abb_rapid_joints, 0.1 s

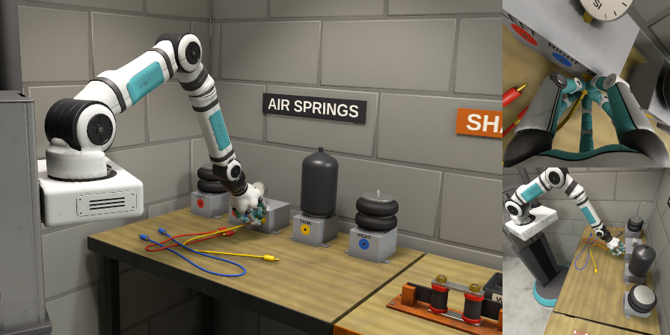R joints -28 56 96 9 -14 102, 684 323 62, 60 27 -75, 18 -96 -20, 12, tips 0 -14 143, 11 -4 142, 6 9 142, -9 15 145, -16 -7 145. Torso joints 823. Base. Camera -171 -1192 591, 47 86 -20, 88 -47 3
MoveAbsJ [-28.1,56.4,96.1,9.1,-13.7,101.9], vmax, fine, tool0;
g_MoveTo 11.7;
Set_thumb [0.0,-13.9,142.9];
Set_index [10.7,-4.1,141.8];
Set_middle [5.6,8.8,141.7];
Set_ring [-9.1,14.7,144.6];
Set_little [-16.0,-6.5,144.8];
Set_torso [823.3];
Set_base [0.0,0.0,0.0];

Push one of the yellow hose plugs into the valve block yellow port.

MoveAbsJ [-28.1,56.2,97.3,8.3,-15.4,102.7], vmax, fine, tool0;
g_MoveTo 0.0;
Set_thumb [0.0,-14.1,143.3];
Set_index [9.9,-3.5,140.9];
Set_middle [6.1,7.9,141.1];
Set_ring [-5.3,7.3,140.9];
Set_little [-8.5,-2.2,141.2];
Set_base [0.3,0.2,0.0];
